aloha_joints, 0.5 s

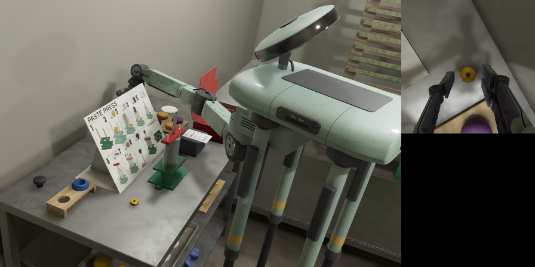R joints 31 88 -80 44 -83 89 -67, 924 -40 817, 5 29 -96, 99 -17 0, 48. Torso joints 608. Base. Camera -364 1012 1654, 54 -70 -46, -74 -66 13
[0.538, 1.537, -1.391, 0.766, -1.450, 1.552, -1.170, 0.40, 0.608, 0.000, 0.000, 0.000]

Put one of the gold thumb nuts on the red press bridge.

[0.542, 1.521, -1.397, 0.775, -1.455, 1.536, -1.170, 0.40, 0.608, 0.000, 0.000, 0.000]
